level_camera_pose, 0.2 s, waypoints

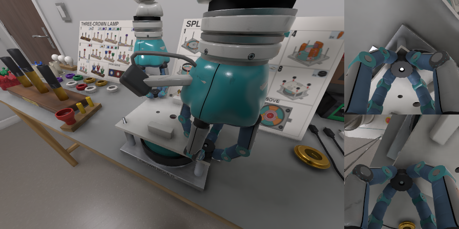R 52 149 110, 0 100 0, 65 0 76, 21, tips 0 -17 122, 17 0 122, 0 18 123, -18 0 123. L -48 150 294, 0 100 0, 54 0 84, 21, tips 0 17 123, 16 0 123, 0 -18 123, -18 0 123. Base. Head 0 38. Camera 251, 0 62 78, 100 0 0
R513537278500600500565500576021t500500500i500500500m500500500r500500500 L488538324500600500554500584021t500500500i500500500m500500500r500500500 B500500500 E500500

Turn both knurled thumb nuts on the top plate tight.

R513537278500600500592500538006t500521487i470500479m500468478r531500479 L488537323500600500585500552006t500476486i469500478m500532477r533500477
